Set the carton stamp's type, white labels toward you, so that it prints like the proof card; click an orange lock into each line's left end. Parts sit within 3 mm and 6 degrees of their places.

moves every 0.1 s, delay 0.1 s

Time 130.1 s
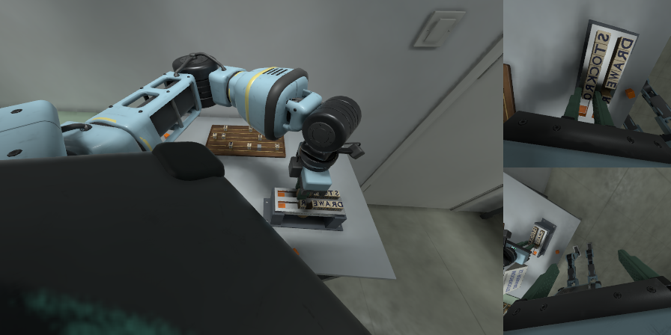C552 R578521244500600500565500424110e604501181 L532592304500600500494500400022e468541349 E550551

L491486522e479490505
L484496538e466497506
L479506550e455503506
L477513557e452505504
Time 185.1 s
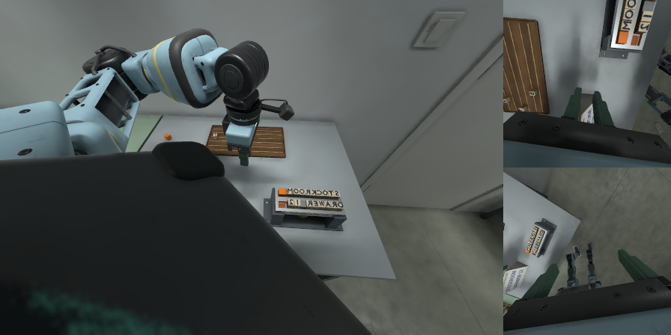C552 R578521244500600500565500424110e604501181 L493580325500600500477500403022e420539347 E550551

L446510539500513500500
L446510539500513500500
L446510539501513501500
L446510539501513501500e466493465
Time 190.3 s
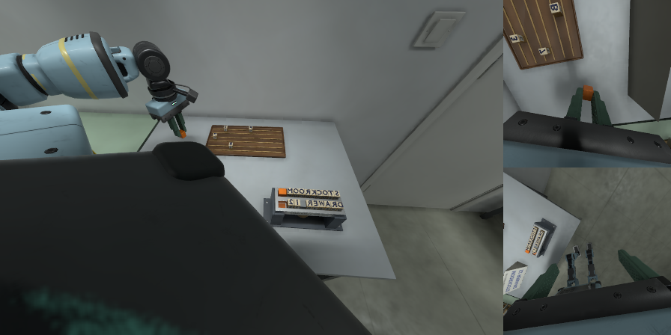C552 R578521244500600500565500424110e604501181 L441588360499600501458500409017e378531314 E550551

L554487457499492499500e525507531
L553489457499492500500
L554489457500492500500
L554491457500492500500
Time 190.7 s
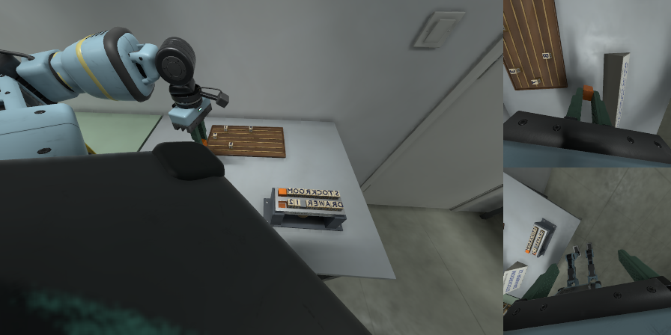C552 R578521244500600500565500424110e604501181 L464582341500600500469500405017e388534327 E550551

L554492456499492500500
L554493457499491499500e573509538
L553494458500491499500e579505531
L553495457500492500500e584504524
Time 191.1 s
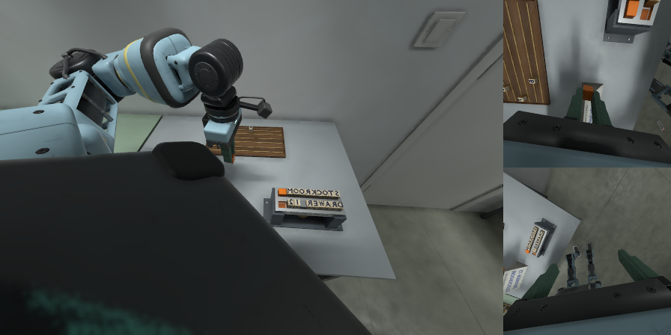C552 R578521244500600500565500424110e604501181 L488579322500600500480500402017e415539345 E550551

L553497457499493500500e587501513
L551500459500493499500
L542507467500495499500
L530514476
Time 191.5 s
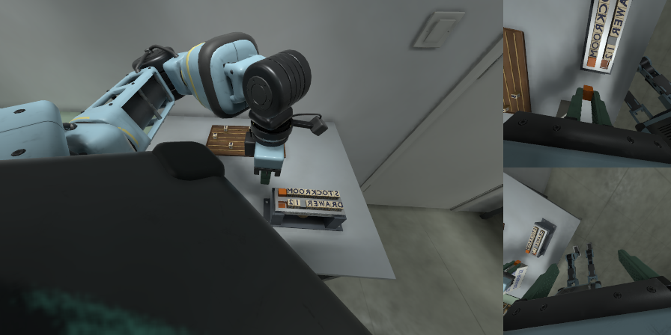C552 R578521244500600500565500424110e604501181 L510578304500600500491500400017e452539351 E550551

L516517487499499499500
L506517495
L501512500
L500508500500500500500
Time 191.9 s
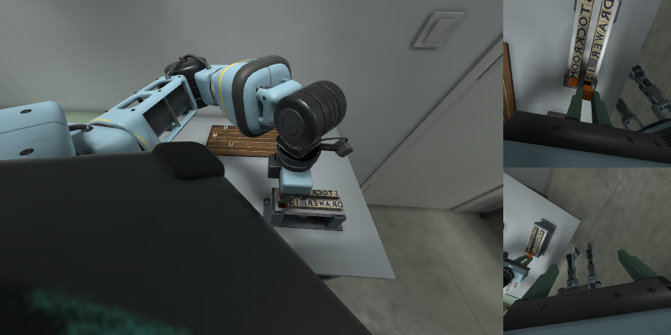C552 R578521244500600500565500424110e604501181 L519584297500600500494500400017e464543350 E550551

L500504500
hold
hold
hold
hold
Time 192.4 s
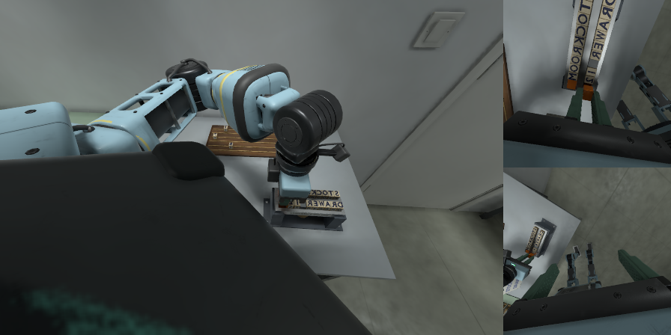C552 R578521244500600500565500424110e604501181 L519586297500600500494500400017e463545350 E550551

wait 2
L500503500
L501507500
L501509500
L501508500
hold
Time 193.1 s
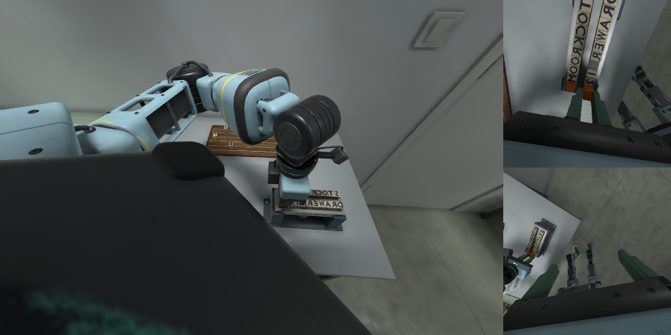C552 R578521244500600500565500424110e604501181 L519589297500600500494500400017e463546350 E550551

hold
L500500500
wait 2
L500502500
L501503500
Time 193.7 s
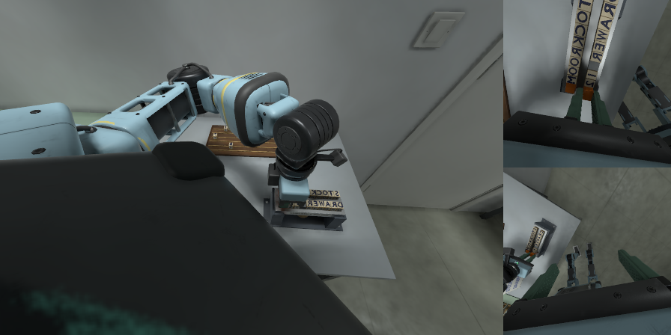C552 R578521244500600500565500424110e604501181 L519590297500600500494500400017e463547350 E550551

L501504500
L500504500
L500504500
L500504500
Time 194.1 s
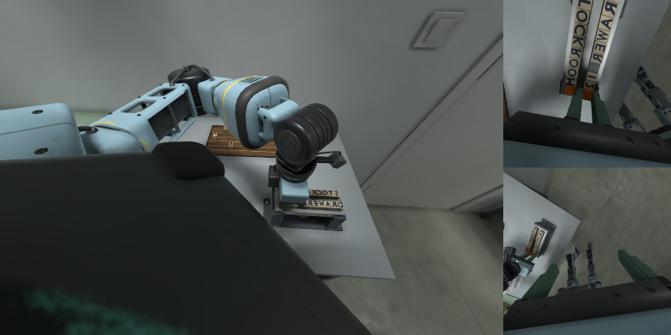C552 R578521244500600500565500424110e604501181 L519592297500600500494500400017e463547349 E550551

L500503500
hold
hold
L500502500
L500504500
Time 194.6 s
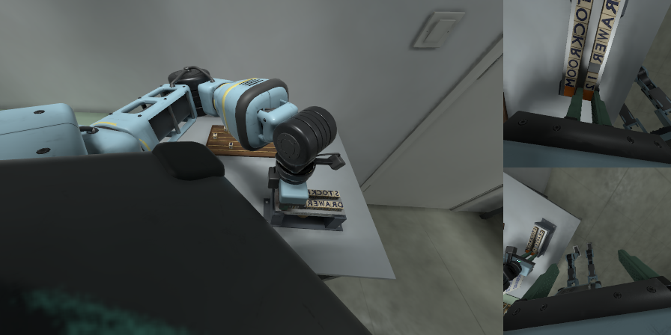C552 R578521244500600500565500424110e604501181 L520593297500600500494500400017e463548349 E550551

L500506500
L500507500
L500509500
L500511500
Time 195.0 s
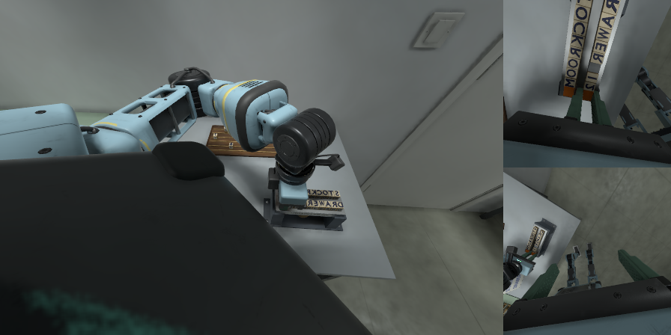C552 R578521244500600500565500424110e604501181 L520593297501600500494500400017e463549350 E550551

hold
hold
L500505500
L500500500
L500499500
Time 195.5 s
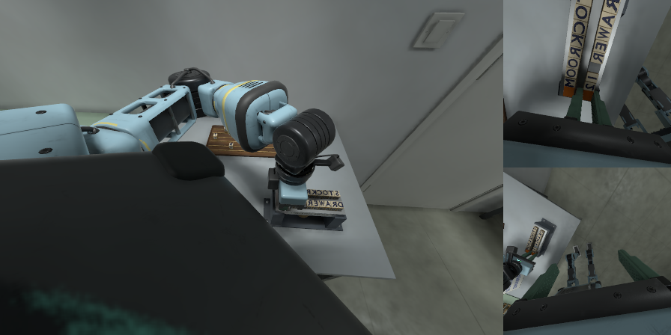C552 R578521244500600500565500424110e604501181 L520593297501600500494500400017e463549350 E550551

hold
hold
hold
L500499500500500501510
L500499500500500501505
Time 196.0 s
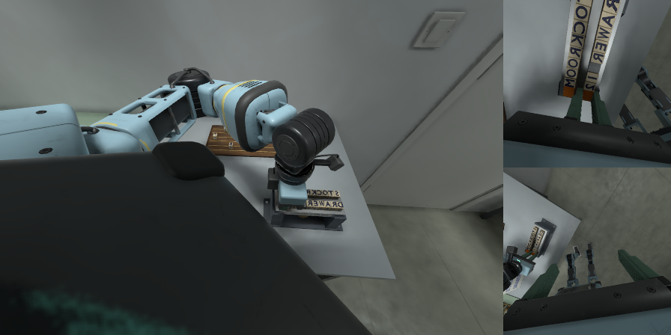C552 R578521244500600500565500424110e604501181 L519593297500600500494500400017e462549349 E550551

L500499500501500500500
hold
L500499500
L500494500
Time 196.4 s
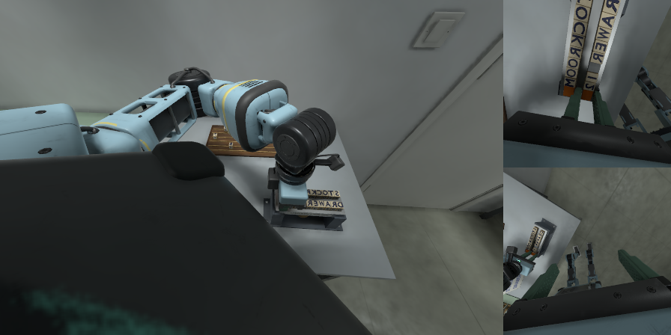C552 R578521244500600500565500424110e604501181 L519593297500600500494500400022e463549349 E550551

L500487500
L500477500e503485501
L502468500e505479501
L509457499e512470499
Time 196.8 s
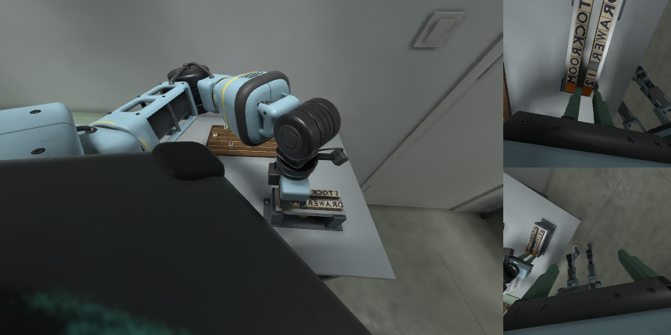C552 R578521244500600500565500424110e604501181 L519587297500600500494500400022e464545350 E550551

L518450497e520459495
L532456494e531459489
L543468491e536464485
L544480491e535476484
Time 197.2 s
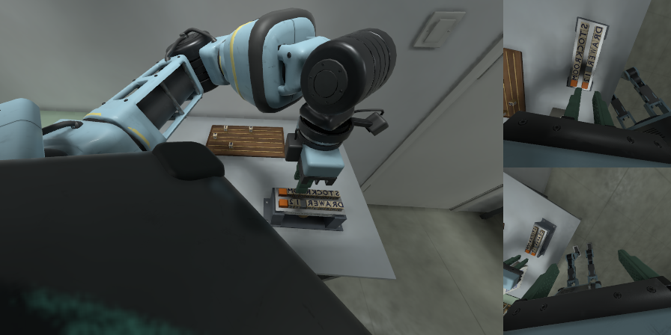C552 R578521244500600500565500424110e604501181 L527568296500600500494500400022e472530347 E550551

L538489493
L526497496
L516499497
L508500499
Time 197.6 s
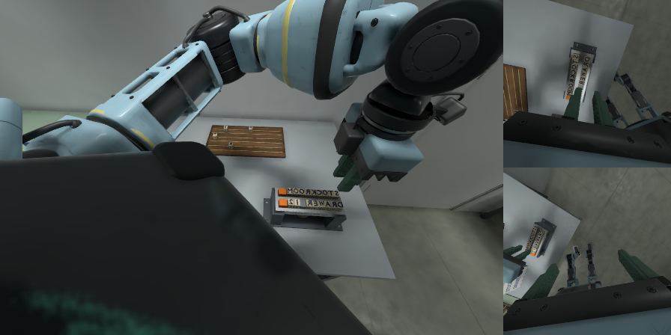C552 R578521244500600500565500424110e604501181 L543562292500600500494500400022e485523341 E550551

hold
hold
hold
hold
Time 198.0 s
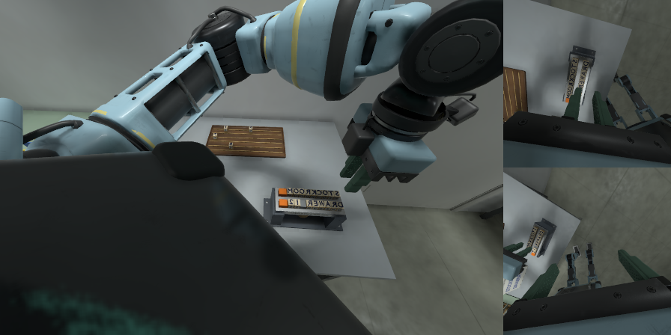C552 R578521244500600500565500424110e604501181 L545562292500600500494500400022e486523340 E550551

hold
hold
hold
hold
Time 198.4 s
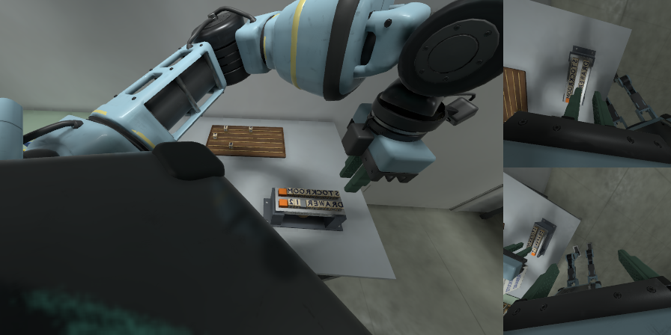C552 R578521244500600500565500424110e604501181 L545562292500600500494500400022e486523341 E550551

hold
hold
hold
hold
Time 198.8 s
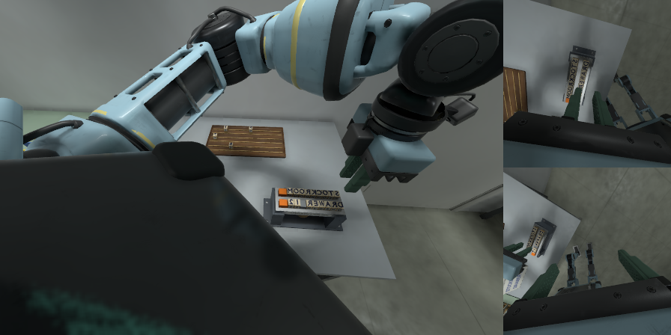C552 R578521244500600500565500424110e604501181 L545562292500600500494500400022e486523341 E550551

done
